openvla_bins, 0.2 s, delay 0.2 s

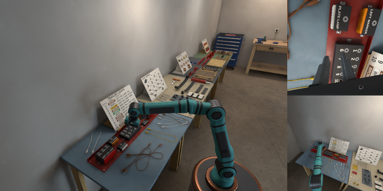R -101 277 1334, -16 80 58, -96 -26 8, 23. Base. Camera 1859, -1 -87 -49

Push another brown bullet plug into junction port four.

128 151 95 95 142 157 53 128 128 128
